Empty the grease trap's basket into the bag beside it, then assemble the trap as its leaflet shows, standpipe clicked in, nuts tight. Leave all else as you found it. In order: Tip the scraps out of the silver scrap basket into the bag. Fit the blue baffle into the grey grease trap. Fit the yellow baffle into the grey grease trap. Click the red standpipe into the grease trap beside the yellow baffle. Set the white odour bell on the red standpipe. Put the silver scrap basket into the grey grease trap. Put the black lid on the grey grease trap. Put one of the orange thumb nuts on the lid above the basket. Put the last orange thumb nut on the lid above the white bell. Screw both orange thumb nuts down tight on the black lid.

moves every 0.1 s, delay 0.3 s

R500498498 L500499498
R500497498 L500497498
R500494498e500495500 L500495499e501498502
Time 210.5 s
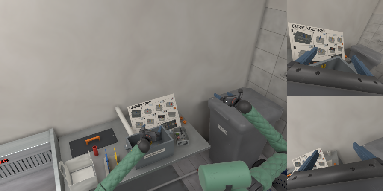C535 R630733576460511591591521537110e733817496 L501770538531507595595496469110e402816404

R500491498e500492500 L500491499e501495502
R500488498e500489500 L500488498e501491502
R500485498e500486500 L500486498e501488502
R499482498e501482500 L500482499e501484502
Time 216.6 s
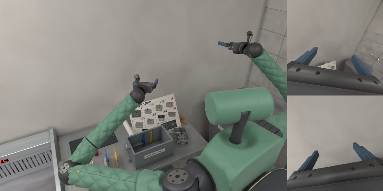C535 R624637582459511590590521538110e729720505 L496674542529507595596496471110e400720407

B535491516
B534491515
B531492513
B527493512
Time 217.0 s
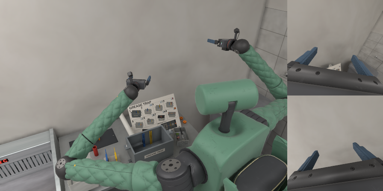C535 R611637598455512589588521542110e719721525 L484675553525507596597496475110e393719412

B522495510
R501497496 B516496507
B510497504
hold
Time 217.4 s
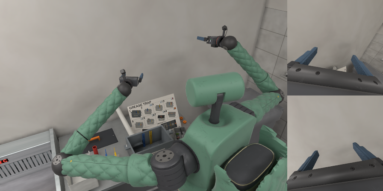C535 R597637613451512587586521546110e708721544 L472675562521507597598496479110e388719418

hold
hold
hold
hold
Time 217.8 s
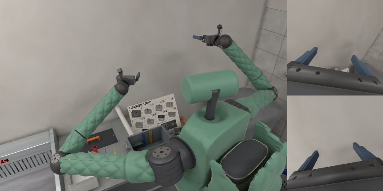C535 R592637617450512586586521547110e704721550 L468674565520507598598496480110e385719419

hold
hold
hold
hold
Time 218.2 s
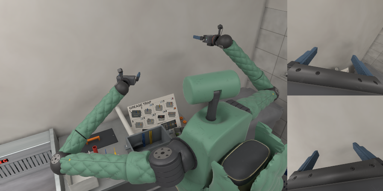C535 R592637617450511586586521547110e704721550 L468674564520507598598496481110e386719420

R501498497 Le500497502
L500499498e496486498
Le493474495
Le493469495
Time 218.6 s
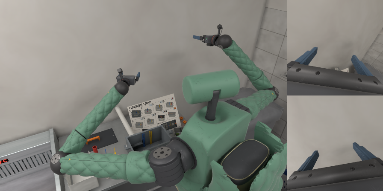C535 R592637617450512586586521547110e704721550 L468674565520507598598496480110e386719420

Le493469494
Le495469496
Le497471498
Le497470497
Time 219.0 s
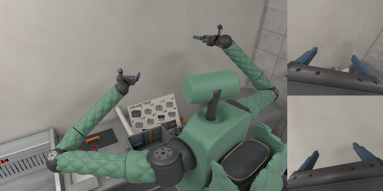C535 R592637617450512586586521547110e704721550 L468674565520507598598497481110e383710417

Le498472498
Le499473499
Le499471498
Le500471499
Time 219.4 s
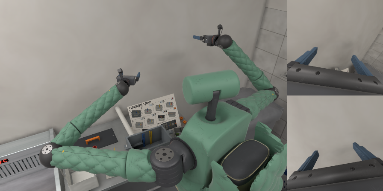C535 R592637617450511586586521547110e704721550 L468674565520507598598496481110e381697414

Le501477501
hold
hold
hold
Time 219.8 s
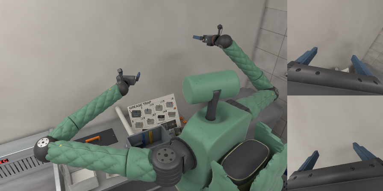C535 R592637617450511586586521547110e704721550 L468674565520507598598496480110e380684412

L511514498497499500460
L523530497494498500460
L532541497492498501460
L536546497491498501460
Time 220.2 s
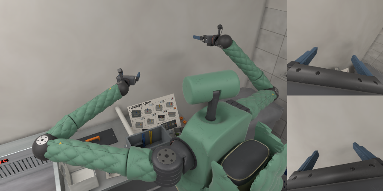C535 R592637617450512586586521547110e704721550 L468674565520507598598496481110e380682411

L537548497491497501478
L537548497491497501500
L537549496490497501500
L537550496490497500500
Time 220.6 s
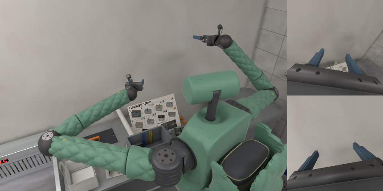C535 R592637617450512586586521547110e704721550 L481692564517518597599496484060e382686422

L536548496490497500500
L537549496490498501500
L536548496490498501500
L536548496490497501500
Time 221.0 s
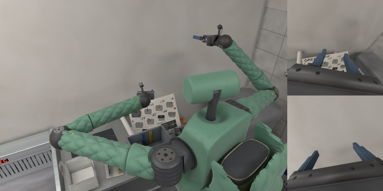C535 R592637617450512586586521547110e704721550 L497714563512532594599495489056e388693438

L536547496491497501500
L537549496491497501500
L536547496490497501500
L536547495490497500500
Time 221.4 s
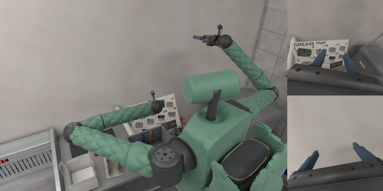C535 R592637617450512586586521547110e704721550 L513736561507546588600496494056e398702455

L537548495490497500500
L537548496491498501500
L536548496491498501500
L535546495490497501500
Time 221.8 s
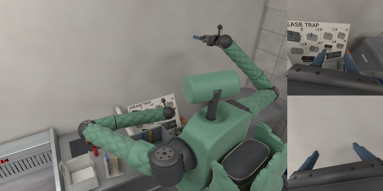C535 R592637617450512586586521547110e704720550 L529757560503558581600496499056e411713470

L534543495491497501500e537531522
L529537496493498500500
R499498497 L523530496494498500500
L518523496495499500500
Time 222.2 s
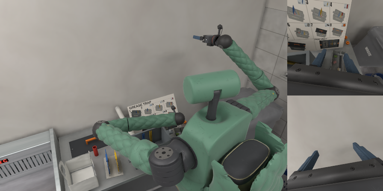C535 R592637617450512586586521547110e704720550 L546779558499570572600499503056e427726483

L510512498
L503503498499500500500
hold
hold
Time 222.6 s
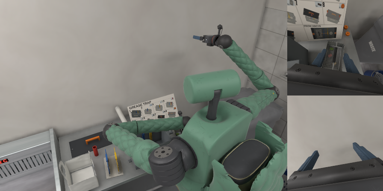C535 R592637617450512586586521547110e704720550 L556794557496576565600500506056e438735488

L500498499
hold
hold
hold
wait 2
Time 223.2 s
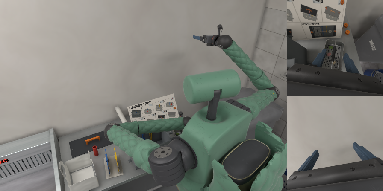C535 R592637617450512586586521547110e704720550 L557795557496577564600500506056e439736488

L500498498
L499497497
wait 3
L501509501500499500500
L502519504501498500500
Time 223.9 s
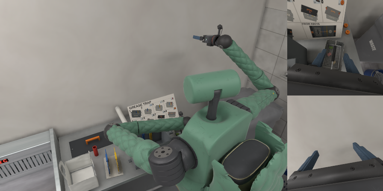C535 R592637617450512586586521547110e704720550 L557794556496577564600500506056e439736488

L501521505501498500500
L500520505500498500500
L500518504
L500516503
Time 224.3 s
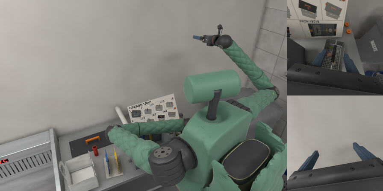C535 R592637617450512586586521547110e704720550 L557800558495576564600500508056e440738488

L499514503
L500513503
L500507501
L500501499
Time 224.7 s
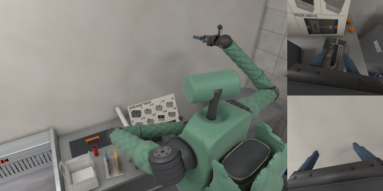C535 R592637617450512586586521547110e704720550 L557808560494577564600500510056e443743487

hold
hold
L500498499500500500460
L500498499500500500460
L500498499501500500460
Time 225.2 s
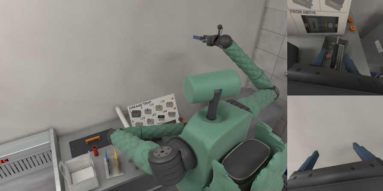C535 R592637617450512586586521547110e704720550 L557812561494577564600500510056e444745487

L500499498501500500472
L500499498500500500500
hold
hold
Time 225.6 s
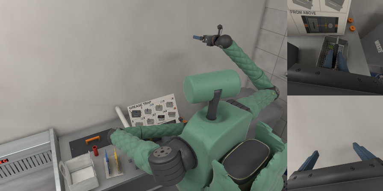C535 R592637617450512586586521547110e704720550 L557811561494576564600500510012e444745487

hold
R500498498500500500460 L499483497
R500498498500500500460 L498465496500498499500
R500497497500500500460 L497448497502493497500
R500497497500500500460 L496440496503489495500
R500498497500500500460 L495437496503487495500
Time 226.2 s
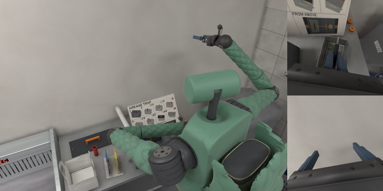C535 R592637617450512586586521547110e704720550 L557807561494576564600500510013e443744487

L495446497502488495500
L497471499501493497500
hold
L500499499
